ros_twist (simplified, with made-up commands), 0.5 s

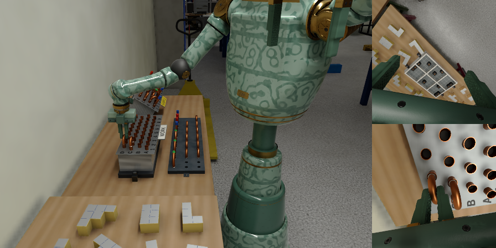R 502 -341 149, 2 -2 -100, -84 54 -3, 12. L 411 415 636, 1 0 -100, -1 100 0, 110. Base. Camera 848 739 727, -47 -77 -43, -85 53 -2

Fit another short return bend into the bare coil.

right_twist: {linear: {x: 0.005, y: -0.001, z: 0.026}, angular: {x: 0.01, y: -0.01, z: 0.00}}
right_gripper: {position: 0.026}
left_twist: {linear: {x: 0.001, y: 0.000, z: 0.000}, angular: {x: 0.00, y: 0.00, z: 0.00}}
left_gripper: {position: 0.110}
cmd_vel: {linear: {x: 0.000, y: 0.000}, angular: {z: 0.000}}
